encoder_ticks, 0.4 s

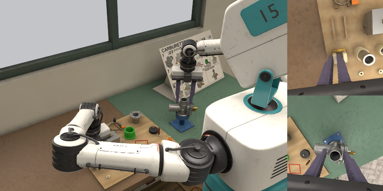R joints 107 19 -110 76 -71 80 -96, 535 -101 143, 1 0 -100, -52 -85 -1, 50. L joints 99 61 -114 95 -87 73 40, 466 366 34, 0 0 -100, 12 -99 0, 12. Torso joints 386. Base. Camera -355 613 914, 73 -41 -55, -49 -87 1
3270,2267,796,2914,1244,2962,955,50,3174,2745,746,3132,1060,2883,2500,12,386,0,0,2048

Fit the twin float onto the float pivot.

3300,2300,820,2935,1277,2966,980,56,3213,2773,789,3129,1129,2942,2394,8,387,0,0,2048
